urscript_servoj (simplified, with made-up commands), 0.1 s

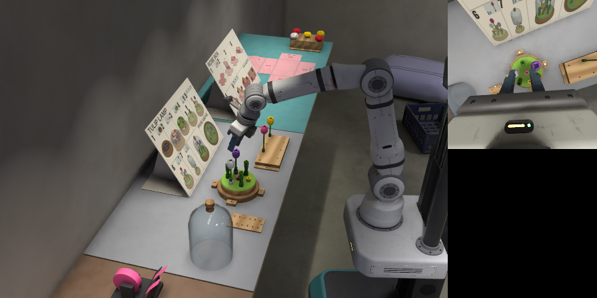R joints 3 8 100 -11 53 32, 587 -59 200, 31 -17 -94, -50 -87 -1, 31. Torso joints 332. Camera 546 1463 1209, 4 -83 -56, -100 -4 -1
servoj([0.0497, 0.1480, 1.7498, -0.1881, 0.9260, 0.5606])
rq_move(183)
set_torso([0.332])

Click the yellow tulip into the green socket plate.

servoj([0.1563, 0.1076, 1.7783, -0.1464, 0.9210, 0.4258])
